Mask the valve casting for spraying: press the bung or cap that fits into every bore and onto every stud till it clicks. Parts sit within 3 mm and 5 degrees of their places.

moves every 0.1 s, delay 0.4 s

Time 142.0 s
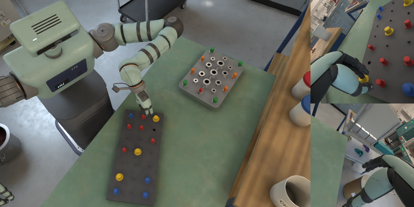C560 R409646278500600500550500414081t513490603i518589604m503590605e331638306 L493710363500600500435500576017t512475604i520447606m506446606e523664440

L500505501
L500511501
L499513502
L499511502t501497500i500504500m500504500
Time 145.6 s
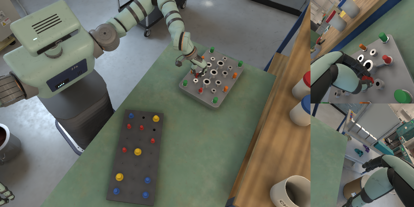C560 R409646278500600500550500414081t513490603i518589604m503590605e331638306 L554706410499600500402499517005t513470604i520454605m506452605e506655485

hold
L498499499
hold
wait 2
L499503501
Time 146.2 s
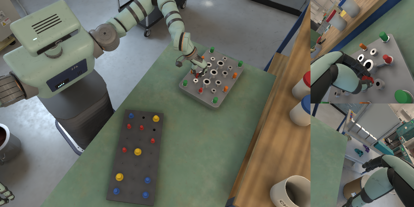C560 R409646278500600500550500414081t513490603i518589604m503590605e331638306 L554706410500600500401500517005t513470604i520454605m506452605e506655485

L499507501500500499500
L499508501
L499508501
L500507501
L499507501
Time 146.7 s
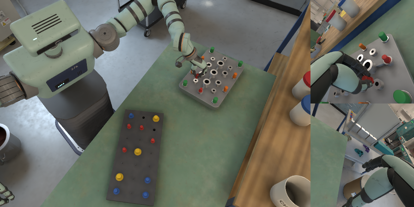C560 R409646278500600500550500414081t513490603i518589604m503590605e331638306 L554707410500600500401500517005t513470604i520454605m506452605e506655485

L499507500
L499508500
L499509501
L499511501
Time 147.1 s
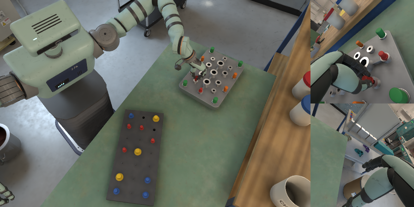C560 R409646278500600500550500414081t513490603i518589604m503590605e331638306 L554711410500600500401500517005t513470604i520454605m506452605e507655485

L500511501
L500508501
hold
hold
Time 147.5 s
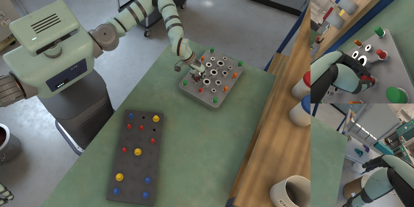C560 R408646278500600500550500414081t513490603i518589604m503590605e331638306 L554714410501600500401501517005t513470604i520454605m506452605e507656484

hold
L499504501t501494498i499503499m500503499
L499500501t500499500i500499500m500500501
L499498501t500501500m500499500
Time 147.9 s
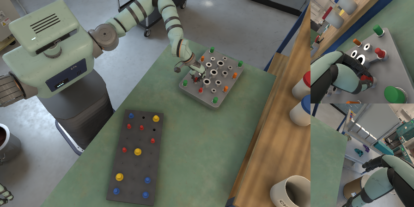C560 R408646278500600500550500414081t513490603i518589604m503590605e332638306 L554715410501600500401501517005t513471604i520454605m506452604e507656484

L499496501t500502500i500498500m500498500
L499489501t500502500i500498500m500497500
L497481499500501500500t500502500i500497500m500497500
L486480489500504500500t500503500i500497500
L474483477500508500500t500501500i500496500
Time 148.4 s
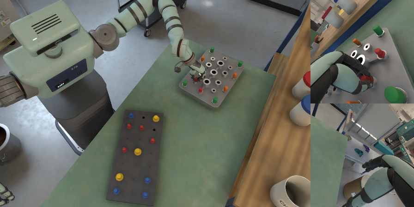C560 R409646278500600500550500414081t513490603i518589604m503590605e332638306 L554715410501600500401501517007t513472604i520453605m506452605e507656484

L466490470500511500500t500501500m500499500
L463496466500512500500i500497500m500499500
L462499465500513501500e516505476
L461499465500513501500
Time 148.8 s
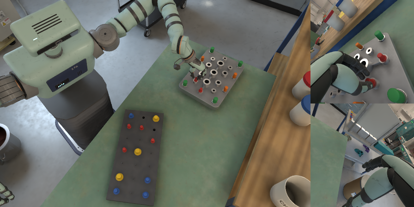C560 R409646279500600500550500414081t513490603i518589604m503590605e331638306 L552709408500600500402500520013t513474604i520450605m506448605e507655484

L461499466500513500500
L461501466500513500500m500499500
L462500465500513501500
L462500465500513501500e512504460
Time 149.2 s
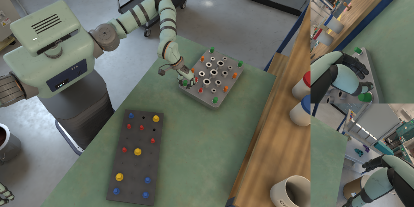C560 R409646278500600500550500414081t513490603i518589604m503590605e331638306 L536707393500600500407500537016t513475604i520447605m506447605e512657477

L461500466499513500500
L461499466499514500500
L461500466500514501500
L462501466500513501500
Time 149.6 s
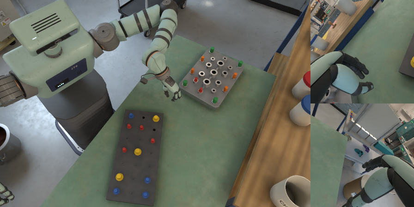C560 R409646278500600500550500414081t513490603i518589604m503590605e331638306 L519707377500600501416500555016t513475604i520446605m506446605e519660462

L465504469499512500500
L470507474499510500500
L480509483499507501500
L490510492499504501500
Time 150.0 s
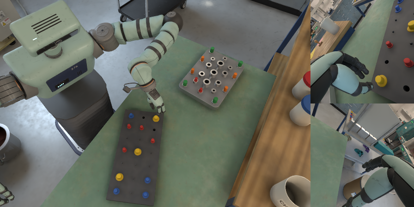C560 R409646278500600500550500414081t513490603i518589604m503590605e331638306 L503707361500600501429500571016t513475604i520446605m506446605e523662443

L497506498
hold
hold
hold
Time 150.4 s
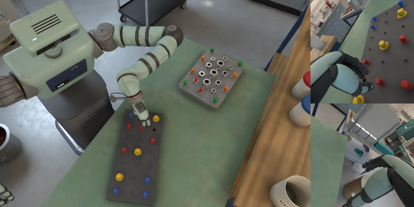C560 R408646278500600500550500414081t513490603i518589604m503590605e331638306 L490711349500600501441500580017t513475604i520446605m506446605e522665428

hold
hold
L500499502
hold
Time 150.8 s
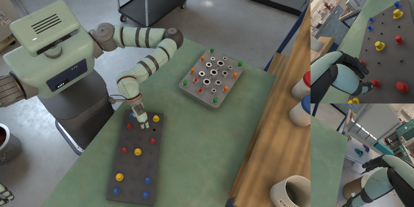C560 R408646278500600500550500414081t513490603i518589604m503590605e331638306 L489713348500600500442500581017t513475604i520446605m506446605e522666427

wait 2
L500504502
L500511502
L500513502
L499512502t500497500i500501500m500502500
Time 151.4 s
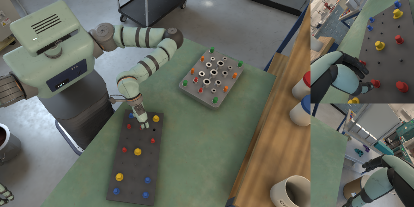C560 R409646278500600500550500414081t513490603i518589604m503590605e331638306 L489713349500600500442500581017t513475604i520446605m506446605e522666427

L499508501t500495500i500503500m500504500
L500504501
L500502501t500495500i500504500m500504500
Lt500496500i500504500m500504500
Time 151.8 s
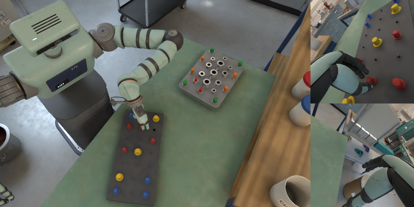C560 R409646278500600500550500414081t513490603i518589604m503590605e331638306 L489718349500600500442500581016t513475604i520446605m506446605e523669427

Lt500501500m500500501
Lt500497499i499500500m500501500
Lt501491497i499502499m499503498
Lt501485495i499504498m499505497
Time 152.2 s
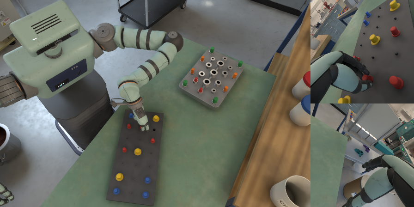C560 R409646278500600500550500414081t513490603i518589604m503590605e331638306 L489720349500600500442500581009t513471605i520449605m506450605e523671427

L500498501
L500490501i499506498m500506498
L500480502i499507498
L506469505500497500500t501489496
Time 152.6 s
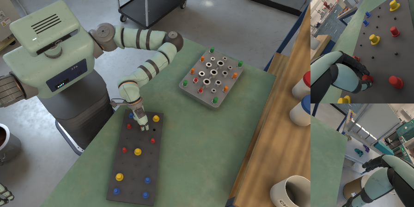C560 R409646278500600500550500414081t513490603i518589604m503590605e331638306 L489720349500600500442500581007t513469604i520450605m505451605e523671427

L514462509500494500500
L526467515500491500500
L538477521500490500500
L544488524500489500500
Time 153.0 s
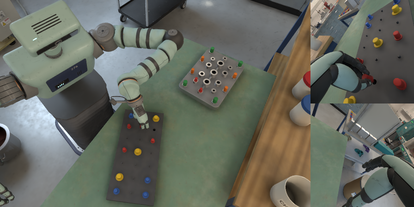C560 R409646278500600500550500414081t513490603i518589604m503590605e331638306 L489716349500600500442500581005t513468604i520449605m505451605e523669427

L546496526500489499500
L547499526501489499500
L546499526501489499500
L545498525500489500500
